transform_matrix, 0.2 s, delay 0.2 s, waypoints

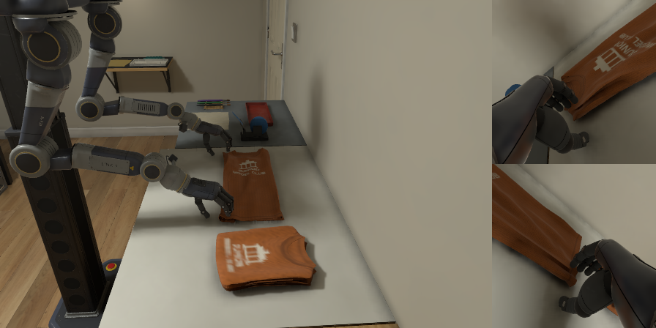R 435 -191 31, 29 0 -96, 96 0 29, 51, tips 15 14 125, 21 79 126, 4 80 125, -13 80 122, -28 83 109. L 444 229 31, 29 0 -96, -96 0 -29, 50, tips 15 -14 124, 21 -79 125, 4 -80 125, -13 -80 121, -27 -83 109. Base. Camera 462 -1072 661, 6 88 -47, 100 -7 0
right matrix: 0.005 0.958 0.287 0.435 1.000 -0.005 -0.001 -0.191 0.000 0.287 -0.958 0.031; gripper: 0.051; thumb: 0.015 0.014 0.125; index: 0.021 0.079 0.126; middle: 0.004 0.080 0.125; ring: -0.013 0.080 0.122; little: -0.028 0.083 0.109
left matrix: -0.003 -0.958 0.287 0.444 -1.000 0.002 -0.001 0.229 0.000 -0.287 -0.958 0.031; gripper: 0.050; thumb: 0.015 -0.014 0.124; index: 0.021 -0.079 0.125; middle: 0.004 -0.080 0.125; ring: -0.013 -0.080 0.121; little: -0.027 -0.083 0.109
base: 0.000 0.000 0.000

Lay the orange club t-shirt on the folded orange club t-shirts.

right matrix: 0.005 0.971 0.241 0.432 1.000 -0.005 0.000 -0.191 0.002 0.241 -0.971 0.040; gripper: 0.052; thumb: 0.015 0.013 0.125; index: 0.021 0.080 0.126; middle: 0.004 0.081 0.125; ring: -0.013 0.081 0.122
left matrix: -0.003 -0.971 0.238 0.441 -1.000 0.003 0.000 0.229 0.000 -0.238 -0.971 0.040; gripper: 0.051; index: 0.021 -0.080 0.125; ring: -0.013 -0.081 0.121; little: -0.027 -0.083 0.110
